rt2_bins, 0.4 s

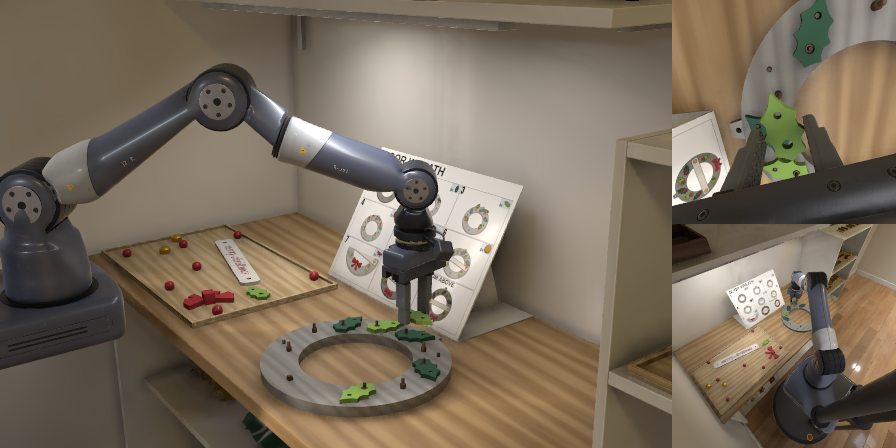R 563 -381 885, -1 1 -100, -98 -20 1, 39. Base. Camera -245 -1414 1460, 51 80 -30, 84 -54 -3

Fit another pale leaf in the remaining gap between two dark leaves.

0 132 104 112 127 127 132 187 128 128 128
